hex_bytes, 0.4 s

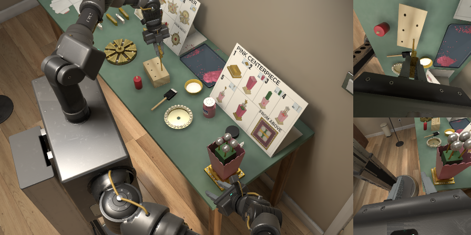R 54 1294 594, -55 57 62, 75 0 66, 45. L -159 1383 1324, 10 97 -22, 91 0 42, 12. Base. Camera 1565, -5 82 57, 100 6 0

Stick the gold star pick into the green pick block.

80080080080080080097E73C7F2510800800800EE5800800800
